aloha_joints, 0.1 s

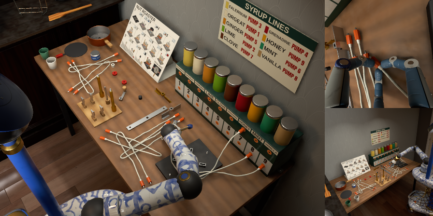R joints 31 72 74 108 78 -41 45, 591 237 7, 43 38 -82, -61 -55 -57, 16, tips 0 -19 132, 12 7 133, -13 7 132. Torso joints 513. Base. Camera -20 -502 1324, 38 53 -76, 81 -59 0
[0.544, 1.251, 1.283, 1.882, 1.361, -0.719, 0.777, 0.11, 0.000, -0.019, 0.132, 0.012, 0.007, 0.133, -0.013, 0.007, 0.132, 0.513, 0.000, 0.000, 0.000]

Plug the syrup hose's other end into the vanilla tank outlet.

[0.540, 1.254, 1.279, 1.878, 1.358, -0.720, 0.778, 0.07, 0.000, -0.018, 0.133, 0.007, 0.004, 0.132, -0.010, 0.006, 0.133, 0.513, 0.000, 0.000, 0.000]
